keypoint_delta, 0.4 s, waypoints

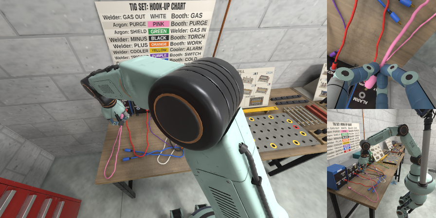R -219 470 371, -2 99 17, -100 -1 -9, 2, tips 0 -13 147, 4 4 148, -7 5 144. Base. Head -8 46. Camera 685, 0 72 69, 100 0 0

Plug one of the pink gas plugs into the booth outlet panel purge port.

R563432465498500496507501497t500515492i479486484m511492492 B500500500
